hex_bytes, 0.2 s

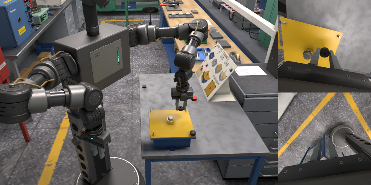R -184 743 703, 0 100 1, -88 0 48, 23. L 209 803 1090, 0 100 1, 100 0 3, 30. Base. Camera 1814, -1 54 84, 100 3 0

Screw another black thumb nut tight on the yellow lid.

800800800800800800CA05DA62E7FB8098007DCD04800800800
